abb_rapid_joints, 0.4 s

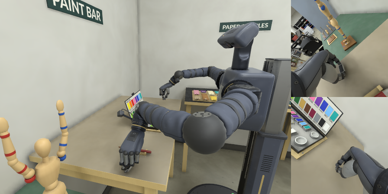R joints 103 80 -104 122 69 -53 35, 495 -313 67, 5 2 -100, 97 25 5, 0, tips 14 37 123, 19 48 125, 6 44 68, -10 41 61, -21 40 55. L joints 91 69 -100 115 56 -108 130, 457 430 16, 0 5 -100, -8 -100 -5, 15, tips 15 -25 124, 15 -68 126, 6 -43 74, -10 -40 66, -22 -39 60. Torso joints 616. Camera 226 866 433, 33 -90 -28, -94 -34 -1
T_ROB_R: MoveAbsJ [103.1,80.5,-104.4,122.5,69.4,-52.7,35.0], vmax, fine, tool0;
T_ROB_R: g_MoveTo 0.0;
T_ROB_R: Set_thumb [14.0,37.3,122.9];
T_ROB_R: Set_index [18.7,48.2,124.7];
T_ROB_R: Set_middle [6.1,43.9,68.3];
T_ROB_R: Set_ring [-9.6,41.3,60.9];
T_ROB_R: Set_little [-21.4,40.2,55.3];
T_ROB_L: MoveAbsJ [90.6,68.6,-100.2,114.9,56.1,-107.9,129.6], vmax, fine, tool0;
T_ROB_L: g_MoveTo 15.4;
T_ROB_L: Set_thumb [14.7,-25.1,124.2];
T_ROB_L: Set_index [15.1,-68.0,125.7];
T_ROB_L: Set_middle [5.8,-43.1,73.6];
T_ROB_L: Set_ring [-10.0,-40.4,66.2];
T_ROB_L: Set_little [-21.7,-38.7,59.6];
Set_torso [616.3];

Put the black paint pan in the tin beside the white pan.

T_ROB_R: MoveAbsJ [103.1,80.5,-104.4,122.4,69.5,-52.7,34.9], vmax, fine, tool0;
T_ROB_R: Set_thumb [14.9,39.7,122.3];
T_ROB_R: Set_index [18.8,50.5,124.8];
T_ROB_R: Set_middle [6.1,43.9,68.2];
T_ROB_R: Set_ring [-9.7,41.5,60.8];
T_ROB_R: Set_little [-21.3,40.2,55.4];
T_ROB_L: MoveAbsJ [92.4,68.3,-98.5,116.5,57.4,-110.3,128.0], vmax, fine, tool0;
T_ROB_L: g_MoveTo 0.0;
T_ROB_L: Set_thumb [15.7,-31.1,123.2];
T_ROB_L: Set_index [16.1,-61.0,123.7];
T_ROB_L: Set_middle [6.9,-43.1,69.9];
T_ROB_L: Set_ring [-10.0,-40.4,62.0];
T_ROB_L: Set_little [-20.2,-38.7,55.4];
